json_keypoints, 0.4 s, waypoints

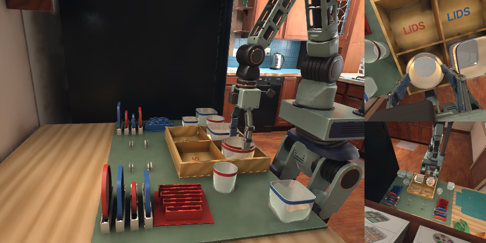R 365 81 97, 0 0 -100, 0 -100 0, 97. Base. Camera 718 786 408, -20 -93 -32, -98 19 4
{"arm": {"points": [364.4, 81.2, 216.7, 364.7, 139.2, 96.5, 364.6, 22.6, 96.8]}, "base": [0.0, 0.0, 0.000]}

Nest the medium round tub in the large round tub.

{"arm": {"points": [364.4, 81.3, 215.7, 364.8, 144.7, 95.4, 364.6, 17.0, 95.9]}}
